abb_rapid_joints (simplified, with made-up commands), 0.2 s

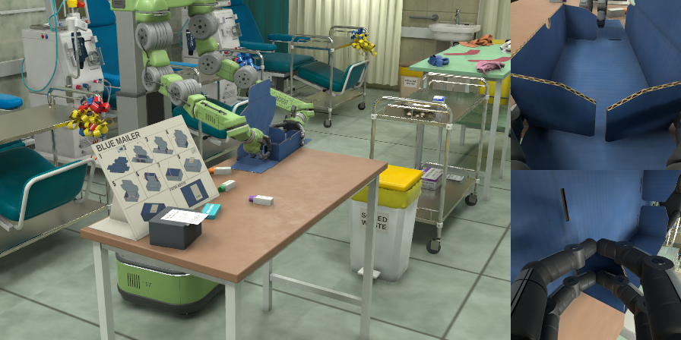R joints 21 6 62 14 94 -122 -64, 549 -166 43, 6 81 -58, 4 57 82, 0, tips 19 -5 146, 18 8 146, -18 6 145, -18 -7 146. L joints 13 11 47 12 111 -118 17, 539 57 35, 1 -97 -26, -100 -1 0, 126, tips 18 93 133, 18 -82 141, -18 -78 143, -18 86 138. Torso joints 681. Base. Camera 1569 -2400 794, -41 86 -32, 90 43 0
T_ROB_R: MoveAbsJ [21.0,5.5,61.9,14.4,94.4,-121.8,-64.5], v10, fine, tool0;
T_ROB_R: g_MoveTo 0.0;
T_ROB_R: Set_thumb [18.7,-5.4,146.1];
T_ROB_R: Set_index [18.4,7.6,145.7];
T_ROB_R: Set_middle [-18.4,6.4,145.0];
T_ROB_R: Set_ring [-18.4,-6.9,145.5];
T_ROB_L: MoveAbsJ [12.6,10.9,46.8,11.7,111.2,-117.8,16.6], v10, fine, tool0;
T_ROB_L: g_MoveTo 126.1;
T_ROB_L: Set_thumb [18.5,92.7,133.2];
T_ROB_L: Set_index [18.4,-82.3,141.1];
T_ROB_L: Set_middle [-18.4,-78.1,142.6];
T_ROB_L: Set_ring [-18.4,86.3,137.8];
Set_torso [681.4];
Set_base [0.0,0.0,0.0];

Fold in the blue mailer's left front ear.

T_ROB_R: MoveAbsJ [20.7,4.1,63.4,14.8,94.6,-122.0,-63.9], v30, fine, tool0;
T_ROB_R: Set_thumb [18.7,-2.4,145.3];
T_ROB_R: Set_index [18.4,4.2,144.4];
T_ROB_R: Set_middle [-18.4,4.4,144.6];
T_ROB_R: Set_ring [-18.4,-3.9,144.9];
T_ROB_L: MoveAbsJ [13.0,11.2,46.2,12.4,111.8,-118.7,16.7], v20, fine, tool0;
T_ROB_L: g_MoveTo 125.9;
T_ROB_L: Set_thumb [18.4,92.6,133.2];
T_ROB_L: Set_index [18.4,-81.6,141.7];
T_ROB_L: Set_middle [-18.4,-71.2,145.6];
T_ROB_L: Set_ring [-18.4,76.0,142.7];
Set_torso [679.4];
Set_base [-0.1,0.0,0.0];
